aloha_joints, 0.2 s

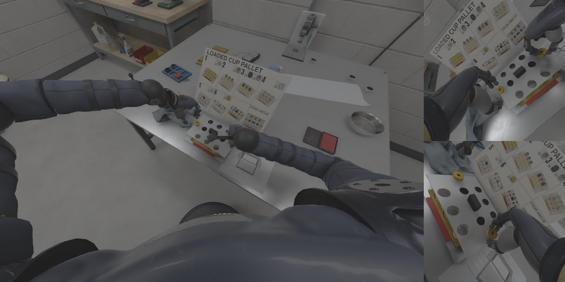R joints 23 40 -53 131 7 -98 74, 420 -163 804, 1 1 -100, 97 -24 1, 23, tips 16 28 124, 23 65 125, 6 66 125, -10 43 56, -22 42 51. L joints 94 29 -110 101 74 -36 26, 526 -1 879, 0 0 -100, -56 83 0, 37, tips 15 -21 124, 24 -73 126, 6 -73 125, -10 -40 66, -21 -39 60. Torso joints 660. Base. Camera 117 -13 1356, 50 -10 -86, -19 -98 0
[1.639, 0.502, -1.927, 1.764, 1.288, -0.629, 0.446, 0.39, 0.015, -0.021, 0.124, 0.024, -0.073, 0.126, 0.006, -0.073, 0.125, -0.010, -0.040, 0.066, -0.021, -0.039, 0.060, 0.404, 0.704, -0.929, 2.292, 0.123, -1.702, 1.286, 0.24, 0.016, 0.028, 0.124, 0.023, 0.065, 0.125, 0.006, 0.066, 0.125, -0.010, 0.043, 0.056, -0.022, 0.042, 0.051, 0.660, 0.000, 0.000, 0.000]

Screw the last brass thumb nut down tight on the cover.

[1.639, 0.502, -1.927, 1.765, 1.287, -0.629, 0.447, 0.38, 0.015, -0.021, 0.124, 0.024, -0.073, 0.126, 0.006, -0.073, 0.125, -0.010, -0.040, 0.065, -0.021, -0.039, 0.060, 0.412, 0.723, -0.930, 2.293, 0.154, -1.669, 1.246, 0.08, 0.017, 0.035, 0.122, 0.023, 0.062, 0.124, 0.006, 0.063, 0.124, -0.010, 0.043, 0.055, -0.021, 0.041, 0.052, 0.660, 0.000, 0.000, 0.000]
